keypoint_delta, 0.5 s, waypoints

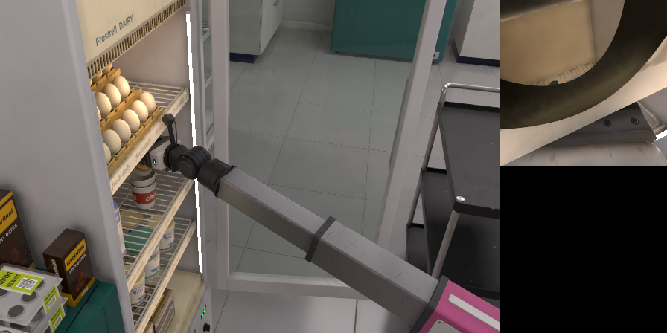R -282 723 1168, -83 9 55, 55 0 83, 72. Camera 1821, 1 56 83, 100 -2 0

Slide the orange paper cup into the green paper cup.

R487510512509540500504540492
